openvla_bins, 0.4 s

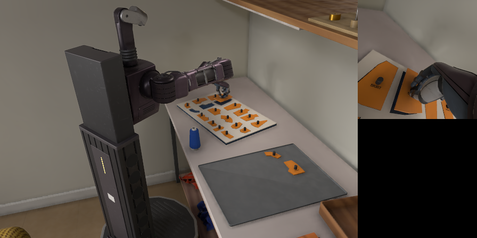R 241 -128 1688, 9 87 49, 98 -17 13, 4, tips 13 31 104, 20 48 105, 5 47 105, -8 36 47, -19 35 43. Base. Camera 782, -8 -87 -49

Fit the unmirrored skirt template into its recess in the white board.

128 138 134 127 131 123 0 127 127 129 129 129 128 128 129 128 128 128 129 129 127 129 128 128 128
